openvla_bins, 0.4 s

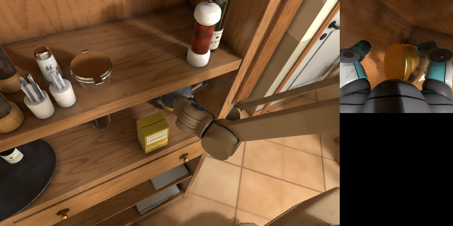R 10 -96 805, -23 -50 83, 2 85 52, 98, tips 0 -65 120, 50 29 120, -49 28 120. Camera 714, 7 -57 -82

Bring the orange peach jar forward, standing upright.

154 173 99 128 128 128 160 128 128 128 128 128 128 128 128 128
